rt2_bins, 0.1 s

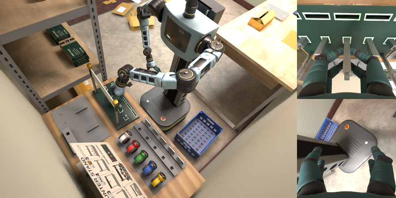R 63 -168 562, 6 61 -79, 63 -64 -45, 112, tips 19 -66 131, 19 66 131, -19 66 131, -19 -66 131. L 600 37 923, 42 -4 -91, 5 100 -2, 8, tips 19 13 130, 19 -11 131, -19 -6 129, -19 5 129. Base. Camera 860 562 1880, -39 -36 -85, -78 62 9

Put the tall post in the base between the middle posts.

0 128 128 128 128 128 128 0 128 128 128 128 128 128 128 128 128 128 128 128 128 128 127 128 128 128 232 129 130 128 128 125 128 128 125 128 128 129 128 128 128 128
